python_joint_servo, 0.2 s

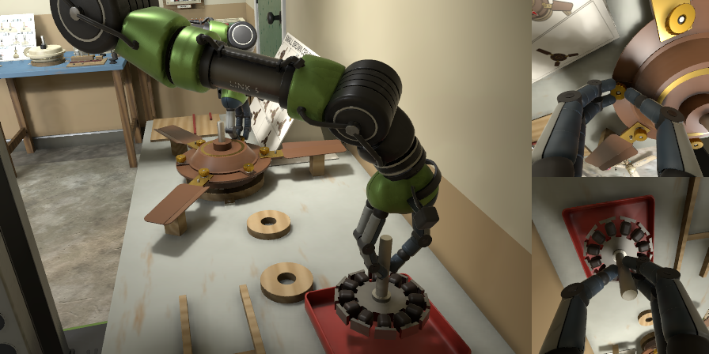R joints 34 28 52 22 -52 139, 576 -529 130, -11 0 -99, -99 4 11, 2, tips 0 -10 144, 12 11 146, -12 8 147. L joints -9 10 69 33 -95 64, 484 108 85, 5 6 -100, -54 -84 -7, 10, tips 0 14 144, 12 -14 146, -12 -13 145. Torso joints 833. Base. Camera 312 -995 526, 19 87 -45, 97 -23 -4
right.servo_j([0.596, 0.488, 0.902, 0.378, -0.902, 2.422])
right.gripper.move(0.002)
right.move_thumb(0.000, -0.010, 0.144)
right.move_index(0.012, 0.011, 0.146)
right.move_middle(-0.012, 0.008, 0.147)
left.servo_j([-0.148, 0.179, 1.212, 0.570, -1.655, 1.114])
left.gripper.move(0.010)
left.move_thumb(0.000, 0.014, 0.144)
left.move_index(0.012, -0.014, 0.146)
left.move_middle(-0.012, -0.013, 0.145)
torso.move(0.833)
base.move(0.000, 0.000, 0.000)

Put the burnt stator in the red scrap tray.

right.servo_j([0.595, 0.485, 0.919, 0.371, -0.915, 2.430])
right.gripper.move(0.000)
right.move_thumb(0.000, 0.015, 0.130)
right.move_index(0.012, -0.015, 0.130)
right.move_middle(-0.012, -0.015, 0.135)
left.servo_j([-0.182, 0.256, 1.108, 0.397, -1.871, 0.672])
left.gripper.move(0.000)
left.move_thumb(0.000, -0.018, 0.124)
left.move_index(0.012, 0.014, 0.131)
left.move_middle(-0.012, 0.012, 0.133)
